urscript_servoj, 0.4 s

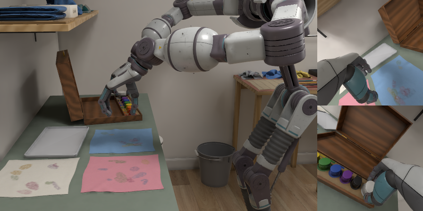R joints 110 60 -120 105 43 -37 66, 712 -319 58, -2 0 -100, 99 13 -2, 40, tips 22 26 153, 30 85 154, 5 87 155. L joints 85 66 -77 109 52 -55 45, 718 333 155, 0 0 -100, -99 12 0, 66, tips 21 -15 153, 30 -101 154, 5 -101 154. Torso joints 498. Base. Camera 712 1601 553, -10 -95 -29, -99 11 0
servoj([1.9129, 1.0500, -2.0915, 1.8255, 0.7548, -0.6509, 1.1432]) # right
rq_move(170) # right
set_thumb([0.022, 0.026, 0.153]) # right
set_index([0.030, 0.085, 0.154]) # right
set_middle([0.005, 0.087, 0.155]) # right
servoj([1.4879, 1.1579, -1.3494, 1.9014, 0.9030, -0.9522, 0.7856]) # left
rq_move(113) # left
set_thumb([0.021, -0.015, 0.153]) # left
set_index([0.030, -0.101, 0.154]) # left
set_middle([0.005, -0.101, 0.154]) # left
set_torso([0.498])
set_base([0.000, 0.000, 0.0000])

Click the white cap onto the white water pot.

servoj([1.9195, 1.0533, -2.0907, 1.8305, 0.7639, -0.6556, 1.1358]) # right
rq_move(202) # right
set_thumb([0.022, 0.035, 0.152]) # right
set_index([0.030, 0.080, 0.153]) # right
set_middle([0.005, 0.082, 0.153]) # right
rq_move(114) # left
set_thumb([0.021, -0.014, 0.153]) # left
